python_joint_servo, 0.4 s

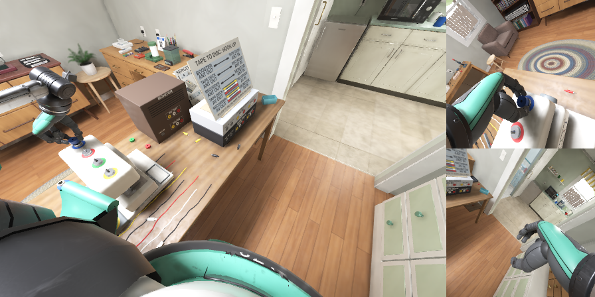R joints 93 113 -47 128 103 -81 20, 314 -398 544, 14 0 -99, 99 0 14, 44, tips 16 17 125, 24 76 125, 6 76 125, -10 40 66, -21 39 59. L joints 101 106 -105 101 54 -102 118, 250 662 267, 0 0 -100, 56 -83 0, 24, tips 15 -24 124, 24 -61 126, 7 -66 125, -10 -40 66, -21 -39 59. Torso joints 332. Base. Head 20 48. Camera 94 27 643, 59 23 -77, 34 -94 -2
right.servo_j([1.625, 1.975, -0.824, 2.238, 1.798, -1.408, 0.348])
right.gripper.move(0.044)
right.move_thumb(0.016, 0.017, 0.125)
right.move_index(0.024, 0.076, 0.125)
right.move_middle(0.006, 0.076, 0.125)
right.move_ring(-0.010, 0.040, 0.066)
right.move_little(-0.021, 0.039, 0.059)
left.servo_j([1.766, 1.849, -1.831, 1.756, 0.941, -1.775, 2.052])
left.gripper.move(0.024)
left.move_thumb(0.015, -0.024, 0.124)
left.move_index(0.024, -0.061, 0.126)
left.move_middle(0.007, -0.066, 0.125)
left.move_ring(-0.010, -0.040, 0.066)
left.move_little(-0.021, -0.039, 0.059)
torso.move(0.332)
base.move(0.000, 0.000, 0.000)
head.move(0.349, 0.838)

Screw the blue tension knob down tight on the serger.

right.servo_j([1.626, 1.977, -0.826, 2.239, 1.798, -1.406, 0.347])
right.move_ring(-0.010, 0.041, 0.065)
left.servo_j([1.746, 2.063, -1.804, 1.944, 0.826, -1.422, 1.507])
left.gripper.move(0.006)
left.move_thumb(0.016, -0.038, 0.121)
left.move_index(0.023, -0.055, 0.123)
left.move_middle(0.006, -0.058, 0.123)
left.move_ring(-0.010, -0.040, 0.064)
left.move_little(-0.020, -0.039, 0.056)
